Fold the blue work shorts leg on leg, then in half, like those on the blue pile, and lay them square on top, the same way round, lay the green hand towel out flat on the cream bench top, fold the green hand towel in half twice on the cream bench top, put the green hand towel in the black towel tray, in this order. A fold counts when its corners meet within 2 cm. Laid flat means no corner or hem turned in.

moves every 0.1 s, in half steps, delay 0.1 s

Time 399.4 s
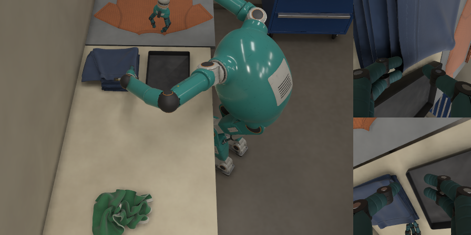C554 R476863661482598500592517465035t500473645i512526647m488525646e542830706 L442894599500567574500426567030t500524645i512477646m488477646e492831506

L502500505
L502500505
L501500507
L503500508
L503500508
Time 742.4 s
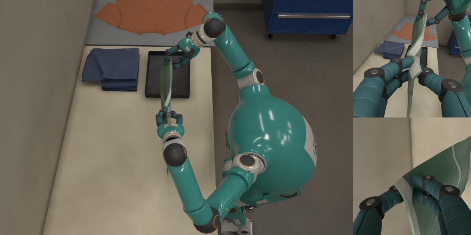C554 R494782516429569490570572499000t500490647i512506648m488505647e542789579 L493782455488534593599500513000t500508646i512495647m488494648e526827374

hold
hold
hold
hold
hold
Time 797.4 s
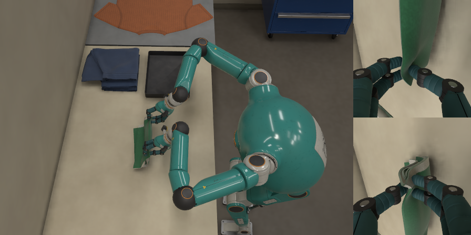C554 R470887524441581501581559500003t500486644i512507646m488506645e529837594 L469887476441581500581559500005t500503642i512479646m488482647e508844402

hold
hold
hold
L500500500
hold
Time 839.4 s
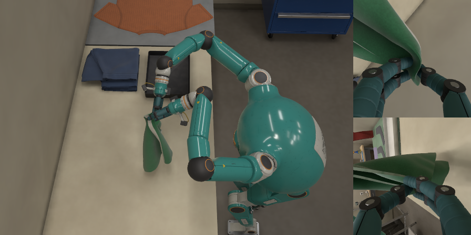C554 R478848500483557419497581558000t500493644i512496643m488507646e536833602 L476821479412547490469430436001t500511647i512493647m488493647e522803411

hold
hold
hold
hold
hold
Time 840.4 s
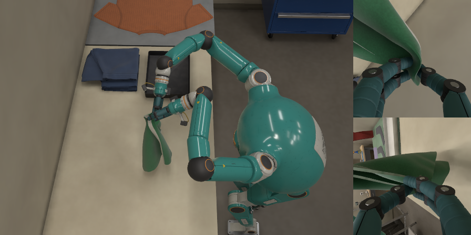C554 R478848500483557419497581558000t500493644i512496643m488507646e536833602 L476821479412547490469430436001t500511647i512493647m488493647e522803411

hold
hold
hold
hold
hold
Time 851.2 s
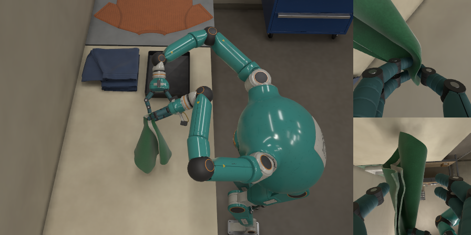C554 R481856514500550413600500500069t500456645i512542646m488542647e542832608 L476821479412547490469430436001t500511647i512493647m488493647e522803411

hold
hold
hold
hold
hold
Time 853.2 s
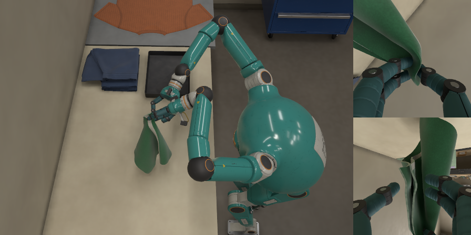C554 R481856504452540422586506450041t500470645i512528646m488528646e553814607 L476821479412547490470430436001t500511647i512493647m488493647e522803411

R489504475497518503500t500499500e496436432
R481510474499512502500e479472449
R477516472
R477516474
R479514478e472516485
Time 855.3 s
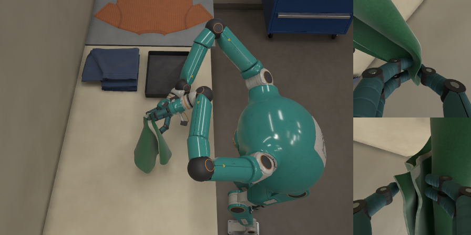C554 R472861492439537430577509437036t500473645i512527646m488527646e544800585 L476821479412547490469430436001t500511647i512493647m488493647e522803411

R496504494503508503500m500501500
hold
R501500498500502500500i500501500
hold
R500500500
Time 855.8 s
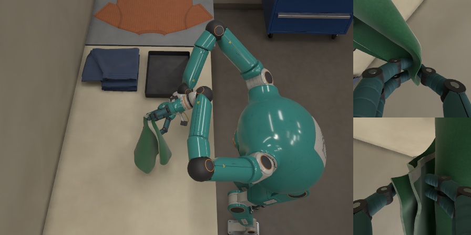C554 R472862491434536435573511432037t500473646i512527647m488527646e544797579 L476821479412547490469430436001t500511647i512493647m488493647e522803411

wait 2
Rt500502500i500498500m500499500
Rt500505500i500495500m500495500
Rt500505500
Rt500505500i500495500
Rt500505500i500495500m500495500
Rt500505500i500495500
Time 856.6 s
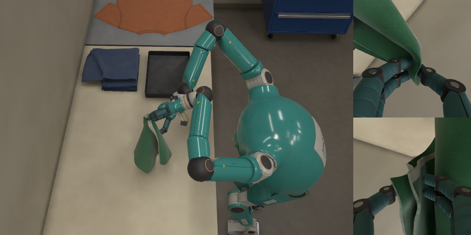C554 R472862491434536435573511432028t500477646i512522647m488523646e544797579 L476821479412547490469430436001t500511647i512493647m488493647e522803411

Rt500505500i500495500m500496500
Rt500505500i500495500m500495500
Rt500505500i500495500
Rt500505500i500495500m500496500
Rt500505500i500495500m500495500
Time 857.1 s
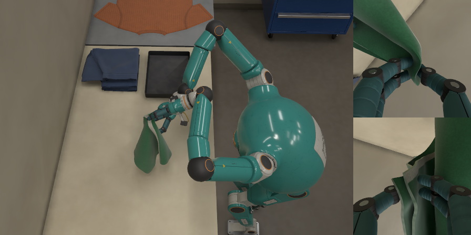C554 R472862491434536435573511432016t500484646i512516647m488518646e544797579 L476821479412547490469430436001t500511647i512493647m488493647e522803411

Rt500505500i500495500
Rt500505500i500495500m500495500
Rt500505500i500495500m500495500
Rt500506500i500494500m500495500
Rt500507499i500493499m500494499
Rt500502499i500492499m500493499
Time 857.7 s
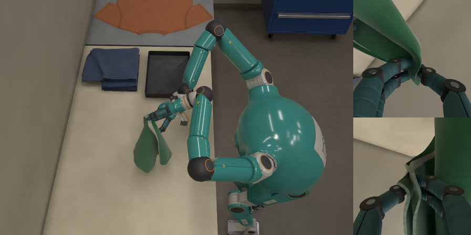C554 R472862491434536435573511432004t500490647i512510648m488512647e544797579 L476821479412547490469430436001t500511647i512493647m488493647e522803411

Ri500495498m500492499
Ri500496498
Rm500492498
Rm500491498
Rt500509496i500493497m500493497
Rt500514494i500488495m500489495
Rt500520490i500484493m500485492
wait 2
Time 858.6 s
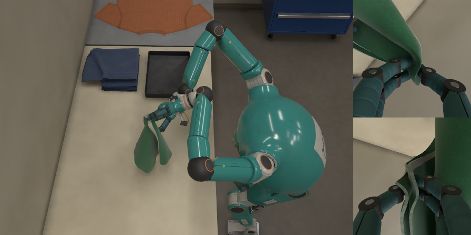C554 R472862491434536435573511432001t500489647i512507647m488508648e544797579 L476821479412547490469430436001t500511647i512493647m488493647e522803411

Rt500519491
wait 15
R500500500501498498500
R499500502502494496500e496516523 L500500500502500501500
R500500504501488492500
R499498506500484489500 L500500500503500499500
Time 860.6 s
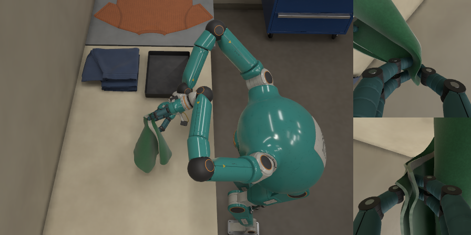C554 R472862491435537434574511433001t500489646i512507647m488508648e544799581 L476821478412547490470430436001t500511647i512493647m488493647e522803411

R499496508501482487500 L502500501504500500500
R500496509504480486500 L502500501504498500500
R501494512504478486500m500485493 L500500500504498500500
R500494515502478486500 L500500500505500498500
R500494515503478484500
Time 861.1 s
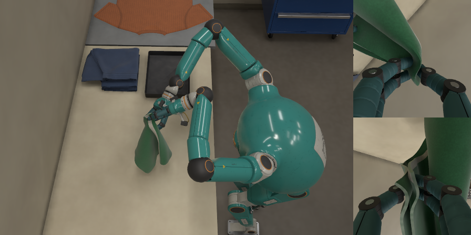C554 R472861493453546425585503448001t500489646i512507647m488508648e543806591 L476821479413548491470433433001t500511647i512494647m488493647e522804410

R500492515503478484500 L500500500503498499500
R500492515502478486500 L503500499504498500500
R500492515502478486500 L502500501504500500500
R502490516502478486500 L500500500504500500500
R502490516503478484500 L501502498504498500500
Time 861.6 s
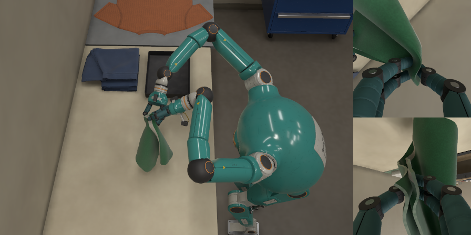C554 R472859497477553419594491467001t500490646i512507647m488508648e540814594 L476821479413549493470436430001t500511647i512494647m488493647e522804410

R501492518503478484500 L503502499504498500500
R503490519504478486500 L502502501505498498500
R504488521511482494500 L502502501511498496500
R506484520521488503500 L503502499518496495500
R507482523523490508500 L505504498522496495500
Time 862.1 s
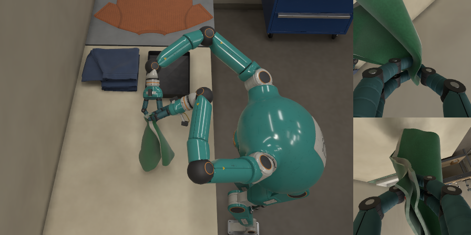C554 R474856503499559419597481485001t500490646i512507648m488508648e536816591 L477822479414551495470441425001t500511647i512494647m488493647e522805409

R506482527523492508500 L505506498522496495500
R505482528525492509500 L505508498522496495500
R507478527525490509500 L506510501522494495500
R509478524525490509500 L505508498523494493500
R508478521525492509500 L505508498521496492500e506504481
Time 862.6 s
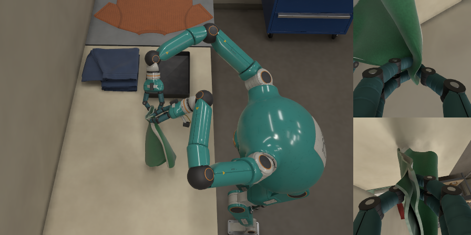C554 R476851510500576435599491490001t500490646i512507648m488508648e539808588 L478824479417555502471459413001t500511647i512494647m488493647e522807405

R507478519525494507500e507478484 L505510498521496492500
R506478516525496507500e504486486 L504510500521496492500
R504480515525496507500e502488486 L503512499519496491500
R507478514525496507500e501486483 L503510499519496491500
R508476512525496507500e499490482 L504510500522496490500
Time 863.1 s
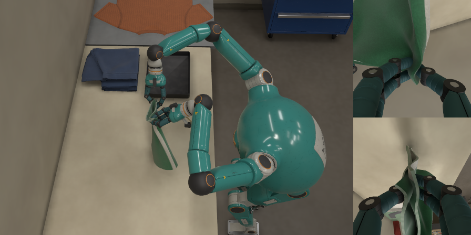C554 R477846516497589454600501495000t500490646i512507648m488508648e541803583 L479827478421560510472480406000t500511647i512494647m488493647e523810400

R506476511525498507500e498490479 L504512500522498490500
R506476507526498505500e496490474 L503512499520498489500
R505474504527498503500e493492471 L502512496520498489500
R505474504527498503500e491492467 L502512496523498488500
R505476504525500503500e491492465 L503514499523498488500
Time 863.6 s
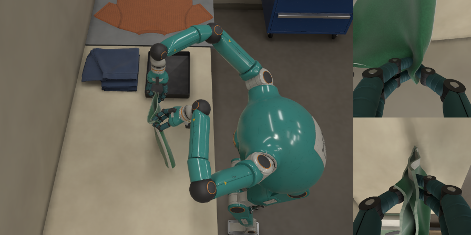C554 R479839519493597477600507498000t500490646i512507648m488508648e540800577 L480830478426564521474501404000t500511646i512494647m488493647e524813395

R504478502523500502500e491496465 L503512499520498489500
R503480499522500501500 L503510499518498490500
R503484499515500500500 L501508498514500493500
R503488499511500500500 L500506500509500495500
L500502500504500495500
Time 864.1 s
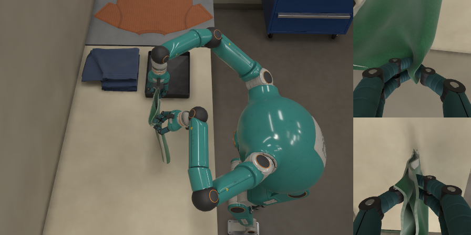C554 R480834520491600497600509499000t500490646i512507648m488508648e539798568 L481833478432566532476521405000t500510646i512494647m488492647e526818389

hold
hold
hold
L500500500
hold
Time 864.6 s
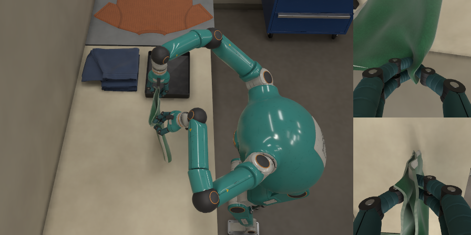C554 R480833520491600500600509499000t500490646i512507648m488508648e539798567 L481833478433567533476523406000t500510646i512494647m488492647e526818388

hold
hold
hold
hold
hold
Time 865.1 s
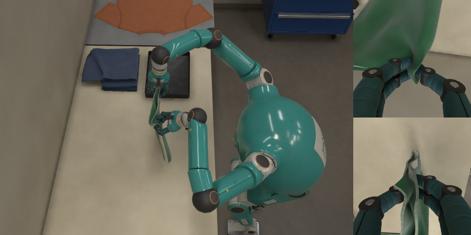C554 R480833520491600500600509499000t500490646i512507648m488508648e539798567 L481833478433567533476523406000t500510646i512494647m488492647e526818389

hold
hold
hold
hold
hold
R496500505 L497500503
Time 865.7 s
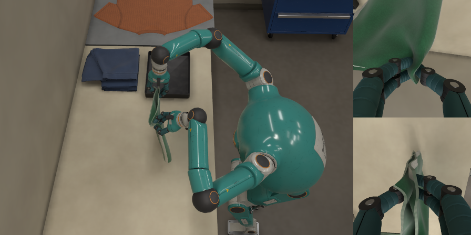C554 R480833520491600500600509499000t500490646i512507648m488508648e539798567 L481833478433567533476523406000t500510646i512494647m488492647e526818389

R491500509501500503500 L490500507
R487502514 L486502511
R484504517501500503500 L484502515
R481506522500500504500 L480504520500498500500
R480506526499498506500 L479506521
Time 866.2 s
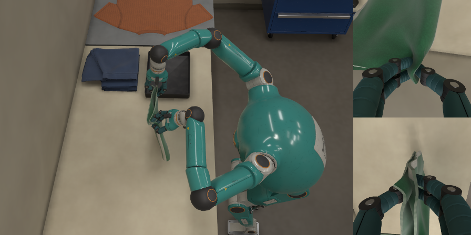C554 R478833523490599500599510499000t500490646i512507648m488508648e538798568 L478834481433567533476523406000t500510646i512494647m488492647e524818391

R481508529499498506500 L480506524
R482510529500500504500 L480508526
R482512529501500507500 L481510527
R485514528500500509500 L486514527
R488514526499500506500 L489514524501500503500
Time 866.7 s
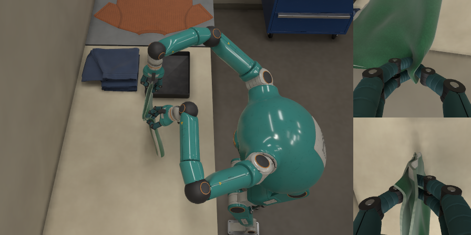C554 R473836530485599500599515500000t500490646i512507648m488508648e539800573 L473835487433567532477523405000t500510646i512493647m488492647e519818398

R493512521500500504500 L491512520
R493510515500500504500 L493510515500500500500
R495508511 L495508511
L498504505
hold
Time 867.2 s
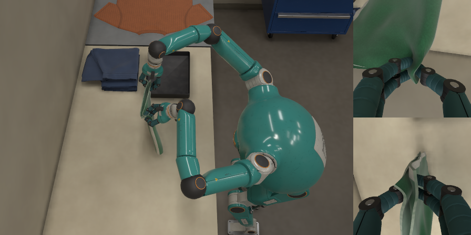C554 R470839536480598500598520500000t500490646i512507648m488508648e539802578 L470839493433567533477523405000t500510646i512494647m488492647e516819402

hold
hold
hold
hold
hold
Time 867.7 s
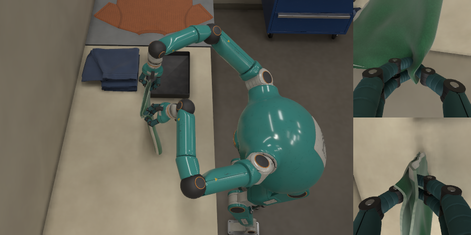C554 R470839536480598500598520500000t500490646i512507648m488508648e540802579 L470839493433567533477523405000t500510646i512494647m488492647e516819402

hold
hold
R504502500501500503500 L504502500
R511504500 L509506500501500498500
R515508500499500502500e505506522 L515508500500500496500e505494498
R520510500498500504500e505512528 L520510500500500496500
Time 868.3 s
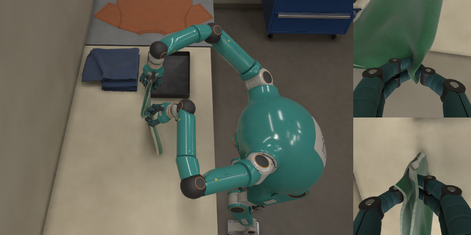C554 R471840536478598500598522500000t500490646i512507648m488508648e540801580 L471840493433567533477523406000t500510646i512494647m488492647e516819402

R523512502499500506500e507514534 L522512499500500496500
R529514500499500506500e509514535 L527512499499500493500
R530514501500500504500e511508529 L529510500500500491500
R530512501e512504523 L529512500500500491500
R529510500 L529510498500500491500
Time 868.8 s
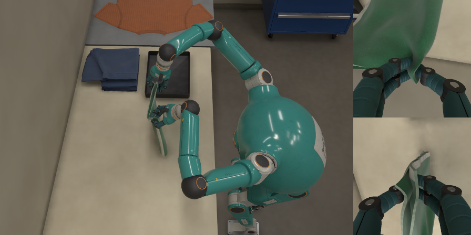C554 R477843536474596500596526500000t500490646i512507648m488507648e543804588 L478843493437571533478524405000t500510646i512493647m488492647e517818401

R529510500e507508519 L529510498500500491500
R530510501e504514521 L529510500500500491500
R530510501e504512520 L529508500500500489500
R530510501 L529508500500500489500
R530512501 L529510500500500489500
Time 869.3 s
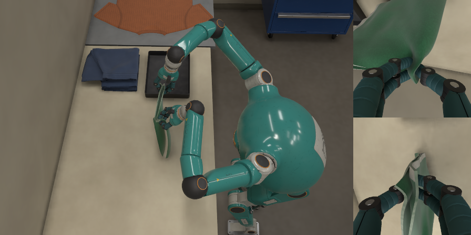C554 R485846536473596500596527500000t500490646i512507648m488507648e545807594 L485846493443575533480526406000t500510646i512493647m488492647e517818401

R529512500 L529512500499500488500
R529512500499500497500 L529514500499500488500
R529512500500500496500 L529512500500500489500
R529512500500500496500 L527512499500500489500
R529514500500500496500 L527514499499500488500
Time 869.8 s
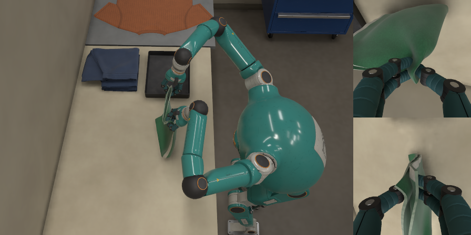C554 R494850536475597500597525500000t500490646i512507648m488507648e547807598 L494849493451581533483528406000t500510646i512493647m488492647e517818401

R526516501 L527514499499498487500
R523514502501500498500 L522514499500500489500
R520512500500500496500 L518512499500500491500
R516508498 L515508500499500493500
R511506500 L511506500500500496500
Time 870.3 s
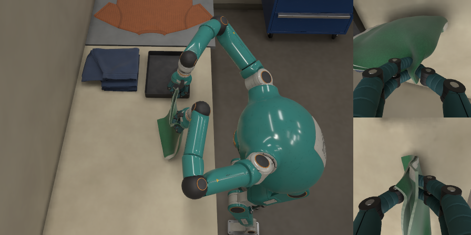C554 R501854536478598500598522499000t500490646i512507648m488507648e549808600 L501853493460586533486529405000t500510646i512493647m488493647e517818401

hold
L501502498
R500500500
L500500500
hold
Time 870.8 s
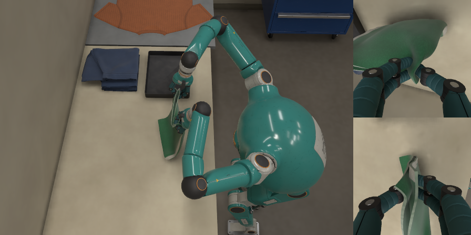C554 R502854536479598500598521499000t500490646i512507648m488507648e550809601 L502854493461586533486530405000t500510646i512493647m488493647e517818401

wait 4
R506502501 L504502500501500498500
R513506501501500498500 L509506500500502496500
R519510502500502496500 L515510500500502496500
R523516502500504496500 L520514500501502494500e503498499
R530520502500504496500 L523518502500504491500
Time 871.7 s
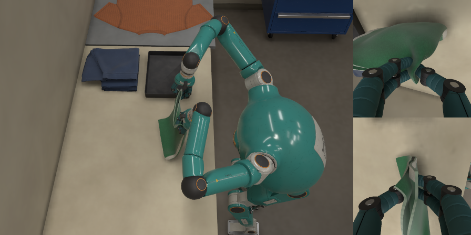C554 R505856536481598500598519498000t500490646i512507648m488508648e550809602 L505856493464587533486530406000t500510646i512493647m488493647e516819401

R534522502501502494500e509500509 L528522502500504491500
R534524502501504494500e510498507 L530524502500504491500
R534524502499504493500 L528524502500504491500
R534526502499502493500 L528524502500502489500
R534526502499502493500 L530526502499502488500
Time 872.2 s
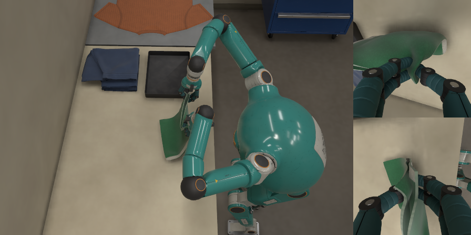C554 R515863537486599501599514495000t500490646i512507648m488508648e552809604 L513862494473590534485531406000t500510646i512493647m488493647e516820401

R534526502501502494500 L530528502499502488500
R531528503501502494500 L528528502500502489500
R530530502500502491500 L529528500500502491500
R528532502500502491500 L526530501498502490500
R523530502498500490500 L522530501498502490500
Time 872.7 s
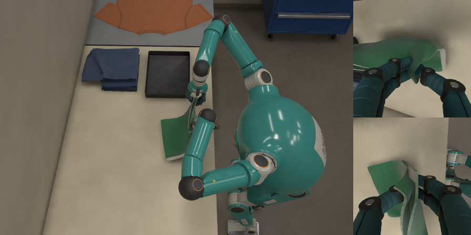C554 R523871537493600501599507493000t500490646i512507648m488508648e553812607 L521870494482592534486532406000t500510646i512493647m488493647e514823402

R516524503498500490500 L517526501500500491500
R513520501500500491500 L513520501501498494500
R509514500501500494500 L509514500500500496500
R504506500 Le503496499
hold
